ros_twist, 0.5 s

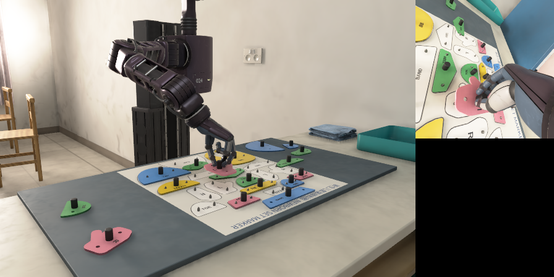R 496 -435 80, 1 0 -100, 75 66 1, 7, tips 12 28 105, 20 45 105, 5 49 106, -8 34 51, -18 34 46. Base. Camera 961 -1118 333, -58 79 -23, 81 59 0

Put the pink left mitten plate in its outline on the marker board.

twist: {linear: {x: -0.003, y: 0.004, z: -0.068}, angular: {x: -0.02, y: -0.14, z: -0.02}}
gripper: {position: 0.000}
thumb: {thumb_x: 0.000, thumb_y: 0.000, thumb_z: 0.000}
index: {index_x: 0.000, index_y: 0.000, index_z: 0.000}
middle: {middle_x: 0.000, middle_y: 0.000, middle_z: 0.000}
ring: {ring_x: 0.000, ring_y: 0.000, ring_z: 0.000}
little: {little_x: 0.000, little_y: 0.000, little_z: 0.000}
cmd_vel: {linear: {x: 0.000, y: -0.001}, angular: {z: 0.000}}
